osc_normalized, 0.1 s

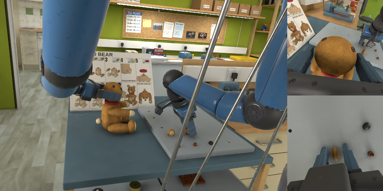R 410 -281 37, -11 -42 -90, -97 26 0, 36. L 606 -32 152, -2 -96 -29, -100 2 0, 94. Base. Camera -154 304 417, 80 -51 -31, -51 -86 8

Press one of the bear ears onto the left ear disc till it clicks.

[0.000, 0.000, 0.000, 0.000, 0.000, 0.000, 0.93, 0.000, 0.000, 0.000, 0.000, 0.000, 0.000, -0.15, 0.000, 0.000, 0.000]
